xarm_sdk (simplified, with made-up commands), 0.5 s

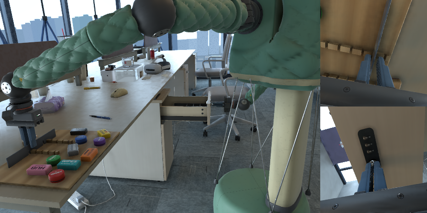R 450 -250 605, 87 49 0, 0 0 -100, 4. L 453 1023 792, 0 0 -100, 87 49 0, 14. Base. Camera -412 1295 1140, 64 -71 -29, -75 -66 -5
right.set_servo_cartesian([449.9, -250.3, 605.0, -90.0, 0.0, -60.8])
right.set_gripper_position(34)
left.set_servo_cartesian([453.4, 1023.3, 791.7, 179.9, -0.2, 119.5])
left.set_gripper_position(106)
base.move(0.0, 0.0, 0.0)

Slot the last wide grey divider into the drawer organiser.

right.set_servo_cartesian([449.7, -250.2, 605.1, -89.9, 0.1, -60.9])
right.set_gripper_position(1)
left.set_servo_cartesian([453.6, 1023.5, 791.6, 180.0, -0.2, 119.5])
left.set_gripper_position(0)
base.move(0.0, 0.1, 0.0)
